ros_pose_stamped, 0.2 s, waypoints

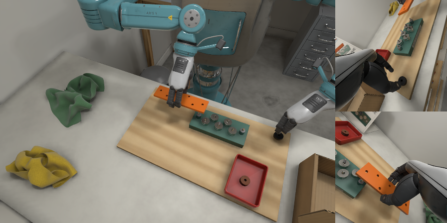R 482 -54 114, -1 0 -100, 98 -19 -1, 40, tips 15 19 124, 21 73 125, 4 74 125. L 489 267 74, 0 0 -100, -71 70 0, 19, tips 15 -23 124, 15 -71 125, 6 -43 74. Base. Camera 852 29 592, -53 -19 -83, -27 96 -5
right_pose: {position: {x: 0.4820, y: -0.0544, z: 0.1140}, orientation: {x: -0.771, y: -0.637, z: 0.004, w: 0.001}}
right_gripper: {position: 0.0397}
right_thumb: {thumb_x: 0.0152, thumb_y: 0.0188, thumb_z: 0.1244}
right_index: {index_x: 0.0210, index_y: 0.0731, index_z: 0.1249}
right_middle: {middle_x: 0.0040, middle_y: 0.0738, middle_z: 0.1254}
left_pose: {position: {x: 0.4888, y: 0.2669, z: 0.0743}, orientation: {x: -0.384, y: 0.923, z: -0.001, w: 0.002}}
left_gripper: {position: 0.0190}
left_thumb: {thumb_x: 0.0149, thumb_y: -0.0233, thumb_z: 0.1241}
left_index: {index_x: 0.0152, index_y: -0.0713, index_z: 0.1251}
left_middle: {middle_x: 0.0059, middle_y: -0.0434, middle_z: 0.0737}
base: {forward: 0.0000, left: 0.0000, turn_left: 0.000}

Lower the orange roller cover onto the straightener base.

right_pose: {position: {x: 0.4921, y: 0.0011, z: 0.1150}, orientation: {x: -0.770, y: -0.638, z: 0.001, w: 0.001}}
right_gripper: {position: 0.0247}
right_thumb: {thumb_x: 0.0169, thumb_y: 0.0380, thumb_z: 0.1203}
right_index: {index_x: 0.0204, index_y: 0.0600, index_z: 0.1220}
right_middle: {middle_x: 0.0036, middle_y: 0.0673, middle_z: 0.1236}
left_pose: {position: {x: 0.4885, y: 0.2667, z: 0.0716}, orientation: {x: -0.383, y: 0.924, z: 0.000, w: 0.003}}
left_thumb: {thumb_x: 0.0152, thumb_y: -0.0235, thumb_z: 0.1242}
left_index: {index_x: 0.0151, index_y: -0.0708, index_z: 0.1250}
left_middle: {middle_x: 0.0058, middle_y: -0.0437, middle_z: 0.0740}
base: {forward: -0.0002, left: 0.0000, turn_left: 0.000}
